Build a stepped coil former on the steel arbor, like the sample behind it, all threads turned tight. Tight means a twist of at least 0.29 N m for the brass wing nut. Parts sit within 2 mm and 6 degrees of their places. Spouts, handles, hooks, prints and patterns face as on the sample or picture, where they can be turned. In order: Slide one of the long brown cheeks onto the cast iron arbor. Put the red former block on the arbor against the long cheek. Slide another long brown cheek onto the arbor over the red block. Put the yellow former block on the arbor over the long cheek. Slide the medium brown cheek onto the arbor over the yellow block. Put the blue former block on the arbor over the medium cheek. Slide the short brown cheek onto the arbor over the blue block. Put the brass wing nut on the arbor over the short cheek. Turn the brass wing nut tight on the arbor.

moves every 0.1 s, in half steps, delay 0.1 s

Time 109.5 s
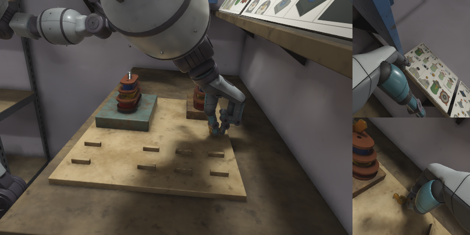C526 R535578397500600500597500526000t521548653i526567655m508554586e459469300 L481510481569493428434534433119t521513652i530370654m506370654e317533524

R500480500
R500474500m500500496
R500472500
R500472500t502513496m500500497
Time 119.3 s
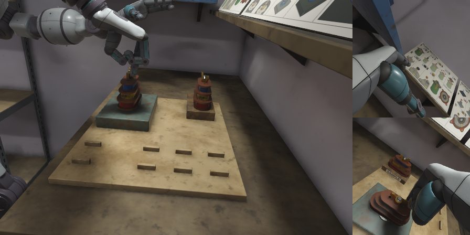C526 R468548416508600503599492507000t530554600i526560654m508554593e462461305 L481510481569493428434534433119t521514652i530370654m506370654e317533524

R452500520e507512532
R464500539e509514547
R480500549e512512554
R500502551e510508552
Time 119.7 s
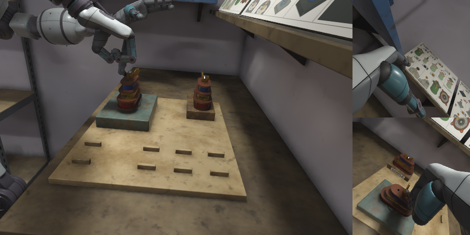C526 R462548423508600503599492507000t530554600i526560654m508554593e464463313 L481510481569493428434534433119t521514652i530370654m506370654e317533523

R520502548e508504543
R539498536e504496526
R549500520e501494506
R552500498e497490485
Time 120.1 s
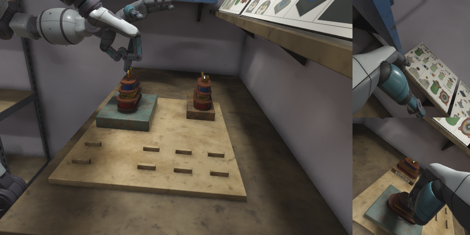C526 R468548430508600502599492508000t530554600i526558653m508554593e465463319 L481510481569493428434534433119t521514652i530370654m506370654e317533523

R548500478e495490468
R534502459e493492453
R518502449e490492446
R496502448i499502501e490494448
